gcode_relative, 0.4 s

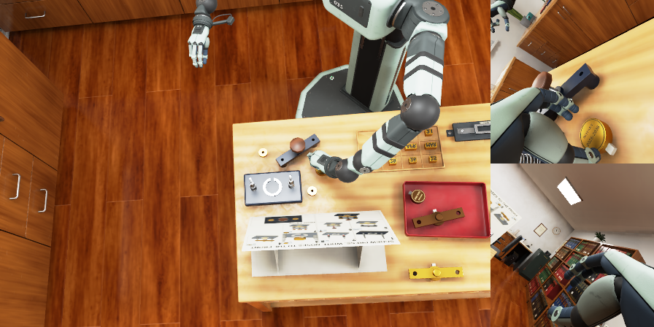R 500 -290 197, 58 47 -67, 61 29 74, 38, tips 12 14 104, 20 65 105, 5 65 105, -8 34 56. L 468 202 46, 0 -1 -100, -1 100 -1, 51, tips 13 -7 104, 20 -71 105, 5 -71 105, -9 -34 55. Base. Camera 895 516 1637, -16 -30 -94, -69 72 -11

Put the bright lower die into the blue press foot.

T1 G91 G1 X0.4 Y0.0 Z-0.2 A0.0 B0.0 C0.0 S38.0
T2 G91 G1 X0.9 Y-0.2 Z-21.5 A0.0 B0.0 C0.0 S48.6
T2 M100 (thumb) -0.1 -1.8 0.0
T2 M100 (index) -1.0 2.2 0.0
T2 M100 (middle) 0.0 1.9 0.0
